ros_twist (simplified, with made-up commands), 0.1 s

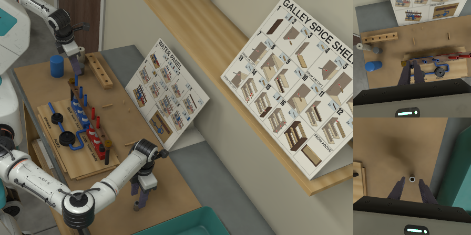R 458 -389 81, 0 0 -100, 2 -100 0, 48. L 436 165 241, 26 0 -97, 1 -100 0, 11. Base. Camera -77 -1211 1452, 44 57 -69, 87 -48 15

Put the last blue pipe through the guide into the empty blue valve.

right_twist: {linear: {x: 0.000, y: 0.000, z: 0.000}, angular: {x: 0.00, y: 0.00, z: 0.00}}
right_gripper: {position: 0.048}
left_twist: {linear: {x: 0.006, y: 0.005, z: -0.036}, angular: {x: 0.00, y: 0.00, z: 0.00}}
left_gripper: {position: 0.000}
cmd_vel: {linear: {x: 0.000, y: 0.000}, angular: {z: 0.00}}
